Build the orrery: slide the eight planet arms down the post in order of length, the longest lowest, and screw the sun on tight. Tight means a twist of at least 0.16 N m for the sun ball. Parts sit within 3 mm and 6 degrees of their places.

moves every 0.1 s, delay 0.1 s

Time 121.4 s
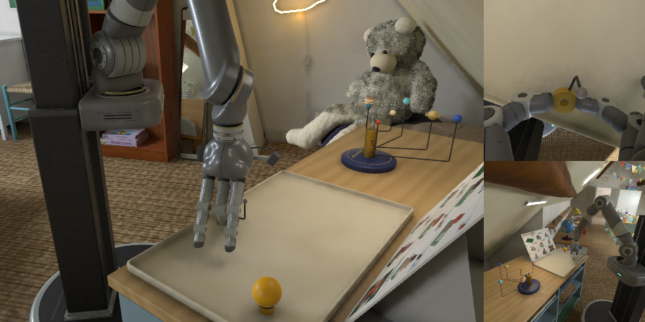C523 R493613447500600498479498402027t500474657i530607670m500524659r470607670e460467502

R534474532501492501500i500492505r500492504
R536475532500492500500i500491504
R535475532500491500500r500494503
R535475532501491500500i500496502r500494503
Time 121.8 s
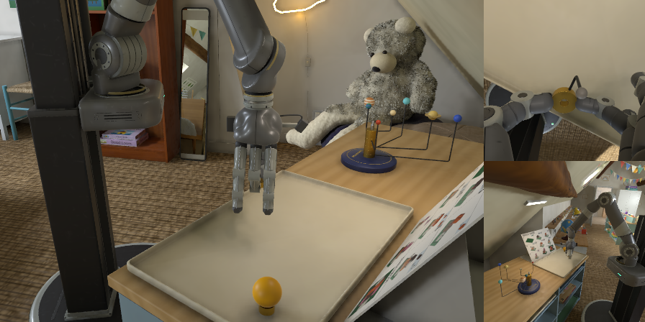C523 R506603459500600498489498401027t500474657i530597675m500524659r470600674e460464511

R536475532501491500500
R535476533501491500500
R536478533501491500500
R537480534501491500500
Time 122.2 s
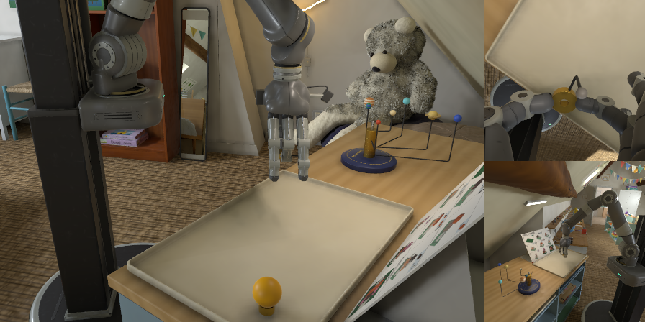C523 R522592474500600499504499400027t500474657i530595676m500524659r470595676e460461519

R537483534501491500500
R537484534500491500500
R538486535500491500500
R539489536501491500500
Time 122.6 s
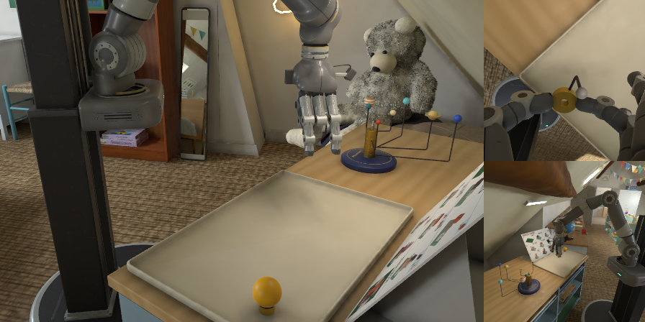C523 R539584489500600499518499402027t500474657i530595676m500524659r470595677e463462525

R539491536501490500500
R539493536500490500500
R539495536500491500500
R540497537501490499500
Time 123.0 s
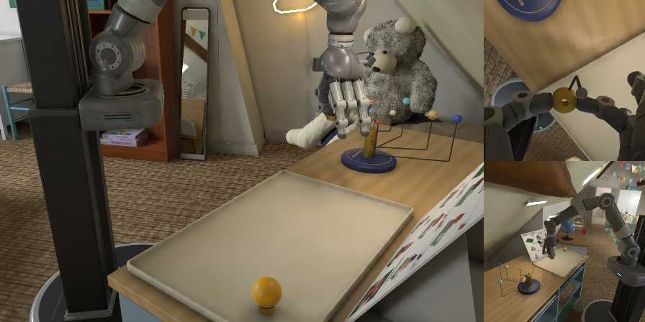C523 R556580506499600499532500405027t500474657i530595676m500524659r470595677e470466529

R539499536501490499500e522518505
R539500536500490499500
R540501536500491499500
R539502537501491500500
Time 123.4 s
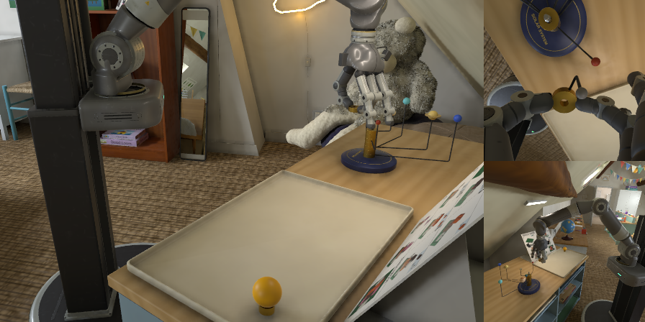C523 R574580522499600500546500411027t500474657i530595676m500524659r470595677e481475533

R537507534501491500500
R534513531500491499500
R523518521500494499500
R510519509
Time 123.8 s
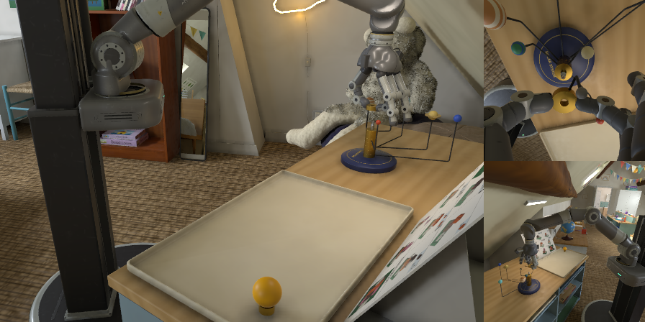C523 R589584537499600500558501418027t500474657i530595676m500524659r470595677e493489538

R502512501
hold
R500499500
R500499499500500499500
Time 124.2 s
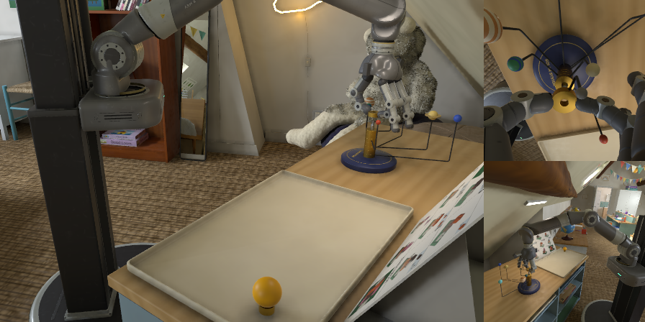C523 R591588538499600500558501419027t500474657i530595676m500524659r470595677e496493539

R500500499
hold
hold
R500504500
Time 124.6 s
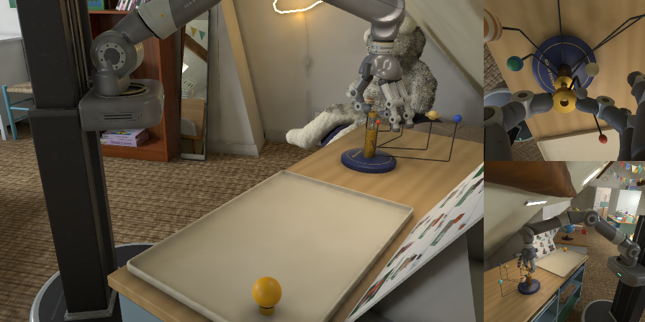C523 R591588538500600500558500419027t500474657i530595676m500524659r470595677e496492539

R500508500
R499510500
R500509499
R500510499
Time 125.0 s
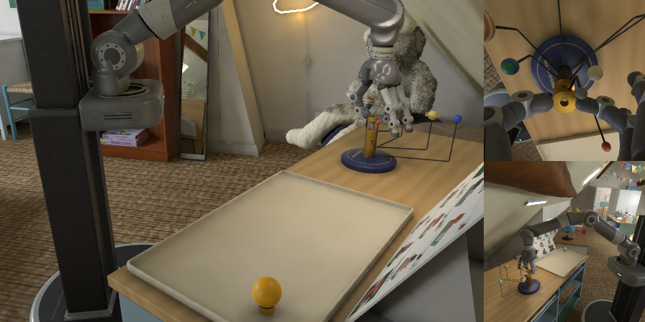C523 R591592538500600500558500419027t500474657i530595676m500524659r470595677e496493539

R500511500
R500512500
R500512500
R500510499
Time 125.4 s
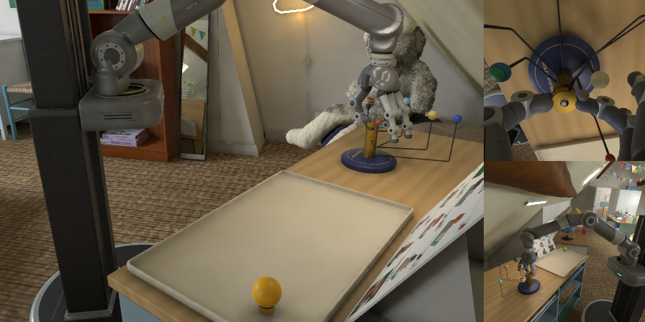C523 R591597538500600500558500419027t500474657i530595676m500524659r470595677e497495539

R500504499
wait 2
R500500499t500507497m500488495
Rt500501500m500497500
R500499499t500499500m500501500
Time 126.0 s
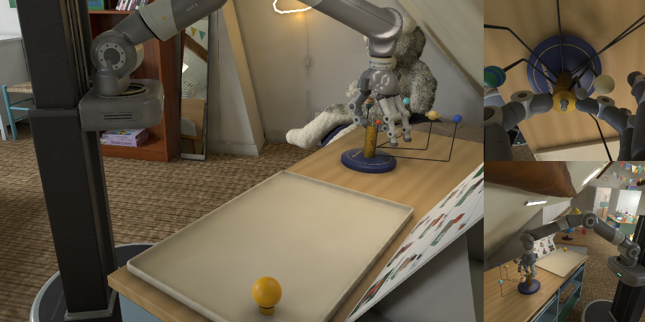C523 R591598538500600500558500419027t500473657i530595676m500524659r470595677e498496539

R500497499t500498500m500502500
R500491499t500497500m500503500
R500482499t500495501i500505497m500505500r500505497
R500474501t500495500i500517491m500505500r500517491
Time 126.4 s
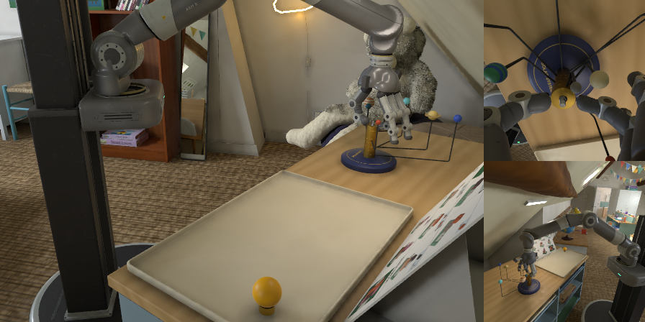C523 R591596538500600500558500419033t500470657i530595676m500527659r470595676e498495539

R500471502i500517490r500517491
R500470501t500498500i500516490r500516490
R499471500i500514490r500512491
R500476500i500511491r500510492
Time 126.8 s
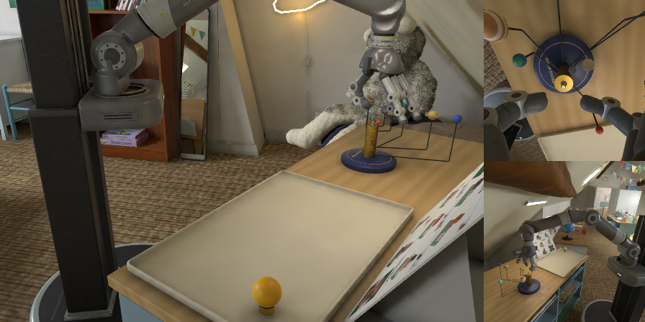C523 R591583538500600500558500419041t500466657i530615665m500531660r470614666e495491539

R500481500i500507494m500501501r500508493
R500490500
Rr500503497
Ri500501499
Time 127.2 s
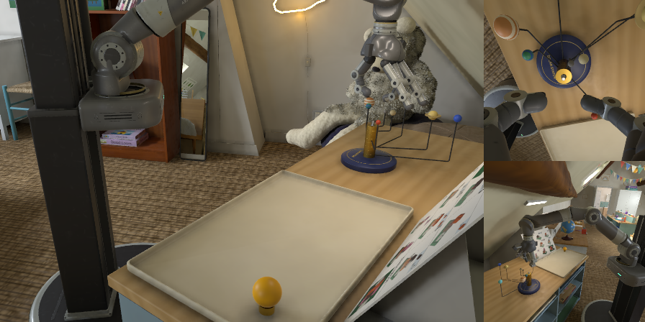C523 R591576538500600500558500419043t500466658i530624657m500532660r470624658e494489539

hold
Rt500500501
Rt500494508i500496504m500507507r500496504
Rt500478517i500485511m500525516r500485511
Rt500458519i500475517m500545518r500474518
Rt500452510i500472516m500548509r500472516
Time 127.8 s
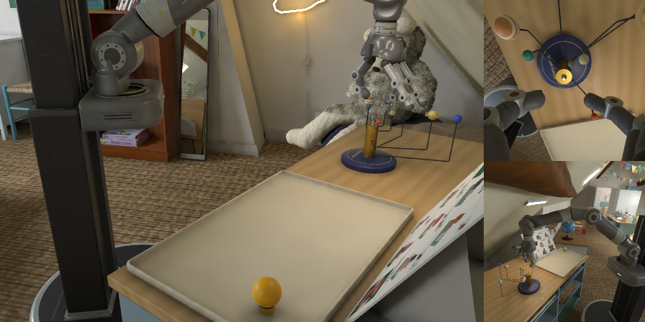C523 R591576538500600500558500419060t500458666i530619662m500542669r470619661e494489540

Rt500467503i500480510m500531501r500480510
Rt500481498m500514498
Rt500491498
hold
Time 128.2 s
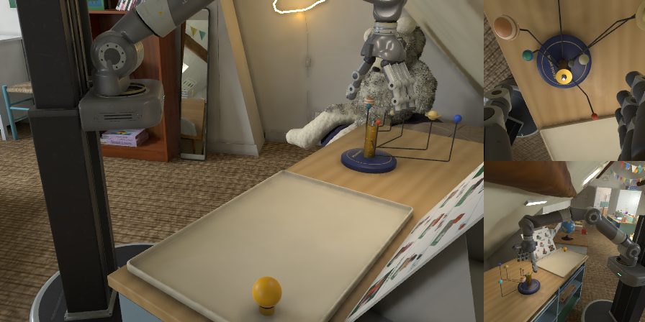C523 R591576538500600500558500419152t500412677i530592677m500590678r470592677e494489540

R499499499t500502499i500495501m500496500r500494501
R496492495500500499500t500512499i500487500m500488500r500487500
R491486487499501497500i500488500m500488500r500488500
R481488474497502495500t500509499i500489499m500489499r500489499
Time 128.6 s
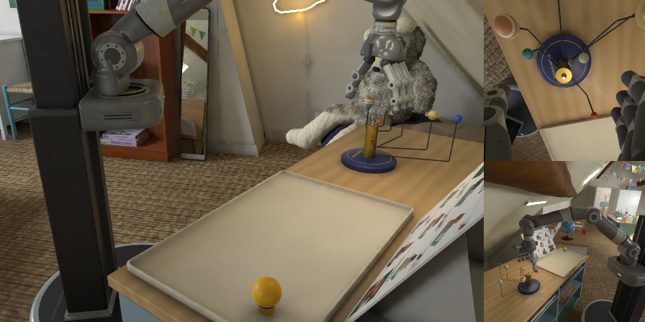C523 R590575537500600500558500419148t500413677i530584679m500585679r470584679e493488539

R474495463496503493500t500507500i500489500m500489500r500489500
R471501458496504491500t500507500i500488500m500489500r500488500
R470504457495504491500t500507500i500488500m500488500r500488500
R469505457495504492500t500507500i500488500m500488500r500488500
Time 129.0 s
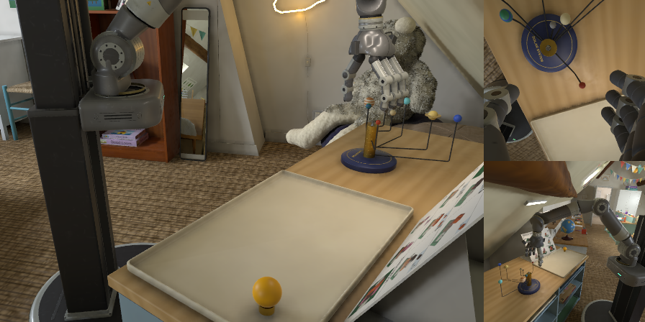C523 R581572522511599495554490417123t500424676i530569678m500570678r470568678e479473536

R470506458496504491500t500508500i500488500m500488500r500488500
R470506457496504491500t500509499i500488500m500488500r500488500
R470506457496503491500t500510499i500488500m500488500r500488500
R470506457496503492500t500510500i500489500m500489500r500495500
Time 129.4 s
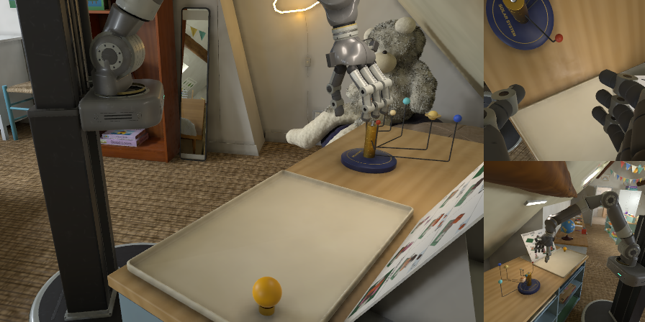C523 R567575503524596488547477415099t500432676i530554678m500555678r470554678e466463532

R470506457496504492500t500511500i500495500m500495500r500495500
R471506458496504493500t500511500i500497500m500496500r500496500
R471506458496504494500t500511500i500498500r500496500
R470506457497504495500t500501500i500499500m500499500r500499500
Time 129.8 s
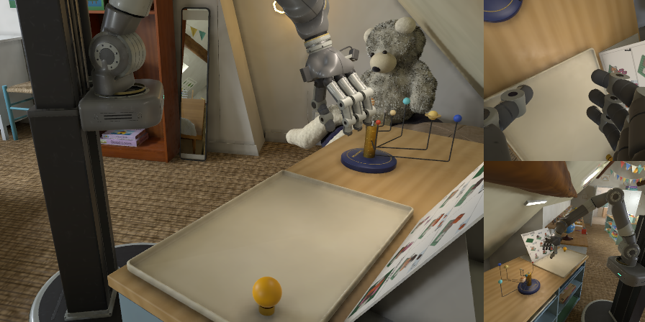C523 R555578484535591480539467414078t500444676i530545678m500546678r470546678e455457528

R470506457497504495500t500505500i500496500m500496500r500496500
R471507457497504496500t500503500i500499500m500499500r500499500
R472506458497504497500t500505500
R472506457497504498500i500499500m500499500r500499500
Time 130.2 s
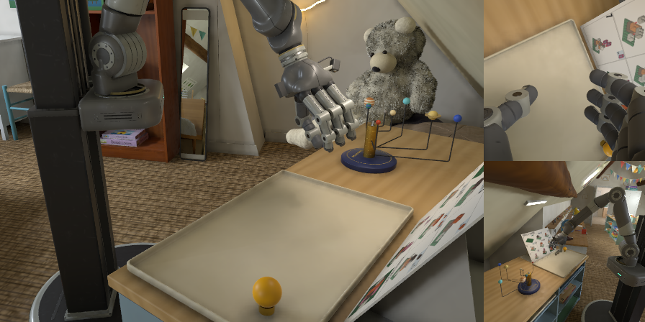C523 R542581464541588474531460414070t500450676i530542678m500543678r470543678e449456522

R471506457497504499500t500510498i500496499m500495499r500495499
R471506458497504500500t500502500i500501500m500501500r500501500
R471506458497505501500m500502500r500502500
R472506457497505502500
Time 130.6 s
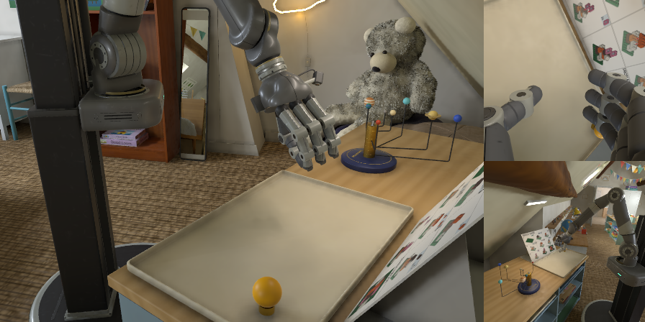C523 R529583445541585468525456414061t500457675i530541678m500541678r470541678e446456514

R472506457497505502500
R471506457497505502500
R471506458497504502500
R472506458497504501500
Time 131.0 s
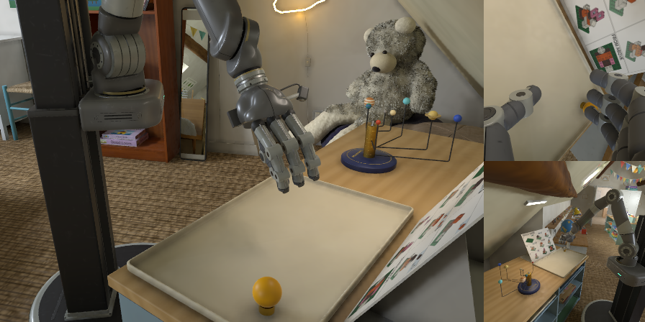C523 R516586425536585461519453414065t500455676i530543678m500543678r470543678e445458506

R472506458497505501500
R473506459497505502500
R475506462497504502500
R481504471497503501500
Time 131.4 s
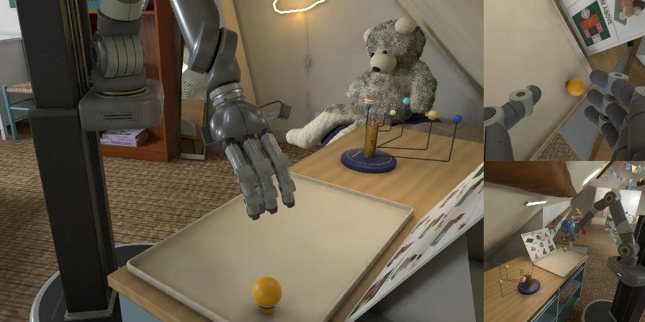C523 R504589406531584456515450415065t500455676i530543678m500543678r470543678e443462496

R486502481498502500500
R493500491
R498500498499501500500
hold
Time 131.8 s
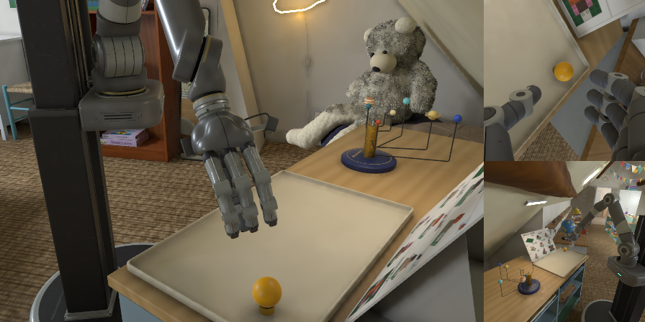C523 R497590397529583453513448416065t500455676i530543678m500543678r470543678e441464491

hold
R504504493506500504500t500503500i500497500m500497500r500497500e505507490
R508508487513500508500t500505499e511516480
R510511483516500509500t500502500e516523475
